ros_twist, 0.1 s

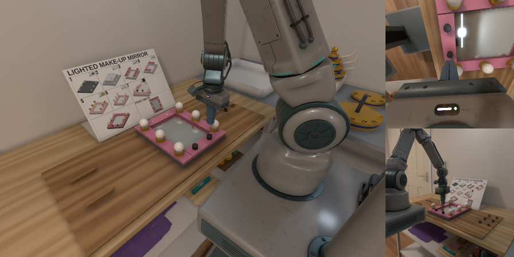R 361 -102 124, 1 0 -100, 100 -9 1, 0. Base. Camera 19 410 534, 52 -62 -59, -77 -64 0

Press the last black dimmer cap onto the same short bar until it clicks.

twist: {linear: {x: -0.027, y: -0.005, z: 0.135}, angular: {x: 0.04, y: 0.01, z: 0.00}}
gripper: {position: 0.032}
cmd_vel: {linear: {x: 0.000, y: 0.000}, angular: {z: 0.00}}
